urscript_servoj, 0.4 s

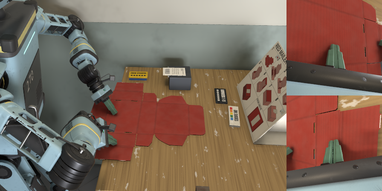R joints 71 34 -110 122 15 -62 113, 353 -52 19, 50 34 -80, 7 -93 -35, 0. L joints 58 56 -97 125 11 -43 83, 356 147 19, 52 -43 -74, -35 -90 27, 0. Torso joints 519. Base. Camera 412 -1010 917, 6 82 -58, 100 -8 -1
servoj([1.2374, 0.5914, -1.9129, 2.1219, 0.2555, -1.0742, 1.9746]) # right
rq_move(255) # right
servoj([1.0108, 0.9782, -1.6946, 2.1817, 0.1872, -0.7507, 1.4402]) # left
rq_move(255) # left
set_torso([0.519])
set_base([0.000, 0.000, 0.0000])

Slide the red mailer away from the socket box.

servoj([1.2341, 0.5859, -1.9136, 2.1090, 0.2573, -1.0643, 1.9740]) # right
rq_move(243) # right
servoj([1.2199, 0.9478, -1.9418, 2.1779, 0.1153, -0.7292, 1.6268]) # left
rq_move(254) # left
